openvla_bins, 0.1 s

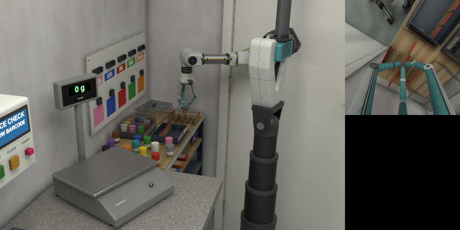R 68 -39 2353, -4 93 35, -97 -12 22, 0, tips 0 -6 199, 4 4 199, -5 4 199. Base. Camera 878, 0 -94 -35

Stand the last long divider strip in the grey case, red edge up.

123 133 112 128 129 128 23 128 128 128 128 128 128 128 128 128 128 128 128
